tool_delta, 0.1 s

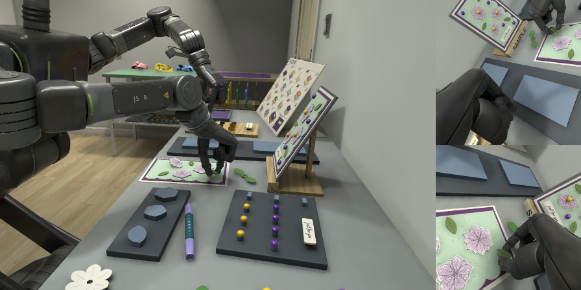R 0 301 698, 0 100 0, 80 0 60, 3, tips 15 33 124, 16 58 126, 7 44 67, -10 41 60, -21 40 54. L -16 212 962, 0 100 -1, -74 0 67, 0, tips 21 -44 80, 18 -46 124, 7 -44 75, -10 -40 66, -22 -39 60. Base. Camera 325, 1 32 95, 100 -3 0

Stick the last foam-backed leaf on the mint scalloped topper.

R501500505500500500497t500507499i501494498m500500500r500500500l501500500 L500500500500500500500t500499500i500498501m500500500r500500500l500500500 B500500500
